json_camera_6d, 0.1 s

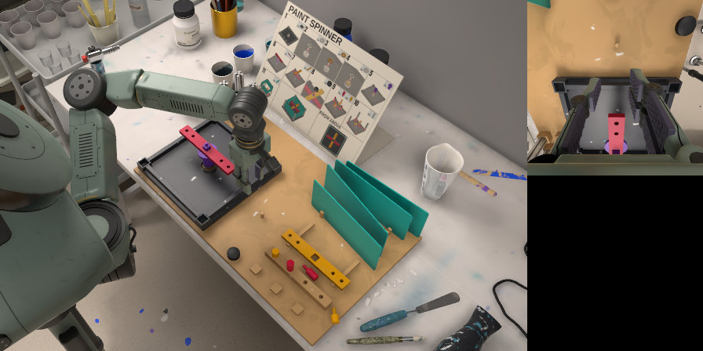R -30 8 1324, 1 60 80, -73 55 -40, 38. Camera 1195, -1 -61 -80
{"arm": {"position": [-0.030, 0.008, 1.324], "rotation": [0.684, 0.582, -0.441, -0.730, 0.553, -0.401], "gripper": 0.038}}

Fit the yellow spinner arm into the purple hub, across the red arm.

{"arm": {"position": [0.011, 0.047, 1.307], "rotation": [0.684, 0.577, -0.447, -0.730, 0.527, -0.435], "gripper": 0.038}}
